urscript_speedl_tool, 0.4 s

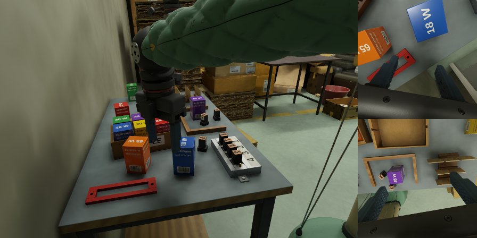R -24 70 912, 0 100 0, -31 0 95, 110. L -47 248 415, 1 100 0, 76 -1 -65, 66. Camera 372, -2 41 91, 100 5 0

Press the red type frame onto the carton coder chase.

speedl(in_tool([0.000, 0.000, 0.000, 0.00, 0.00, 0.00]), a=5) # right
rq_move(0) # right
speedl(in_tool([-0.215, -0.141, 0.058, -0.01, 0.00, 1.22]), a=5) # left
rq_move(103) # left
